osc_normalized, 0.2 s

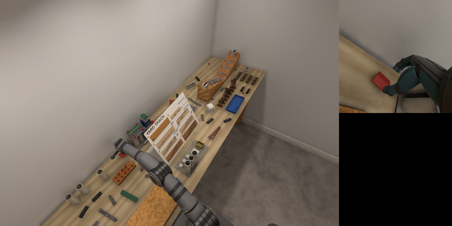R 719 -61 73, -1 0 -100, 97 -24 -1, 53, tips 13 7 105, 18 72 105, 4 72 105. Base. Camera 51 140 1091, 44 -48 -76, -80 -60 -8

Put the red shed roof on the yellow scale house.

[0.002, 0.000, -0.018, 0.000, 0.000, 0.000, -0.31, 0.000, 0.000, 0.000, 0.000, 0.000, 0.000, 0.000, 0.000, 0.000, 0.000, 0.000, 0.000]
